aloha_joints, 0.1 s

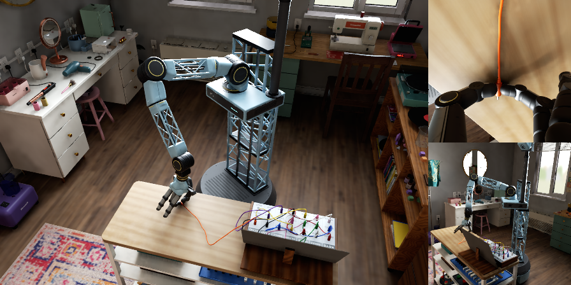R joints 8 72 41 111 80 -39 -82, 616 251 8, 14 2 -99, 99 8 14, 5, tips 0 -17 157, 30 118 162, 0 11 160, -30 120 161. Torso joints 618. Base. Camera 1189 1318 1410, -46 -62 -63, -80 60 0
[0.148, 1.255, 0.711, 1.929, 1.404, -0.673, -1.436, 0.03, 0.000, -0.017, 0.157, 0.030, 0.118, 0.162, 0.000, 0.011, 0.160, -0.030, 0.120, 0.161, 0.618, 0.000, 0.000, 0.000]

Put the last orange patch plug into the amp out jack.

[0.160, 1.225, 0.732, 1.948, 1.435, -0.682, -1.455, 0.00, 0.000, -0.014, 0.156, 0.030, 0.114, 0.165, 0.000, 0.007, 0.158, -0.030, 0.115, 0.165, 0.618, 0.000, 0.000, 0.000]
